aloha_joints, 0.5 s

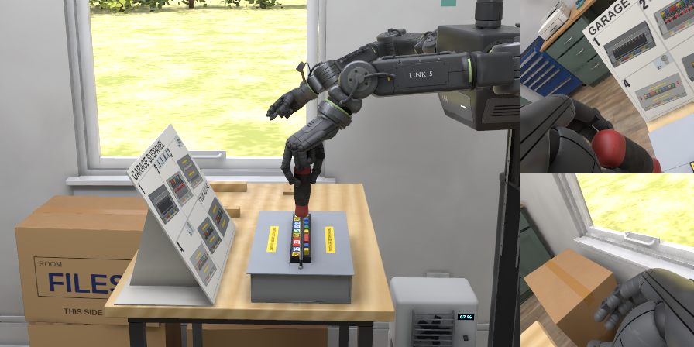R joints 54 87 -69 123 28 -58 156, 518 -400 191, 72 34 -60, 26 -94 -22, 18, tips 13 24 104, 20 54 105, 5 55 105, -8 34 56, -18 33 50. L joints 113 66 -118 79 87 -51 21, 602 451 244, 0 1 -100, -100 -9 0, 21, tips 13 -23 104, 21 -59 106, 6 -53 105, -8 -36 47, -18 -35 43. Torso joints 751. Base. Camera 861 1698 619, -14 -95 -27, -99 15 -1
[1.978, 1.148, -2.053, 1.385, 1.522, -0.886, 0.366, 0.26, 0.013, -0.023, 0.104, 0.021, -0.059, 0.106, 0.006, -0.053, 0.105, -0.008, -0.036, 0.047, -0.018, -0.035, 0.043, 0.948, 1.515, -1.212, 2.144, 0.483, -1.019, 2.721, 0.22, 0.013, 0.024, 0.104, 0.020, 0.054, 0.105, 0.005, 0.055, 0.105, -0.008, 0.034, 0.056, -0.018, 0.033, 0.050, 0.751, 0.000, 0.000, 0.000]

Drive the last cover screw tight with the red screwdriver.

[1.677, 0.882, -1.710, 0.616, 2.251, -1.343, -1.223, 0.07, 0.015, -0.043, 0.097, 0.018, -0.044, 0.101, 0.006, -0.048, 0.103, -0.009, -0.036, 0.047, -0.017, -0.034, 0.043, 0.949, 1.514, -1.211, 2.143, 0.484, -1.020, 2.720, 0.22, 0.013, 0.024, 0.104, 0.020, 0.054, 0.105, 0.005, 0.055, 0.105, -0.008, 0.034, 0.056, -0.018, 0.033, 0.050, 0.750, 0.000, 0.000, 0.000]
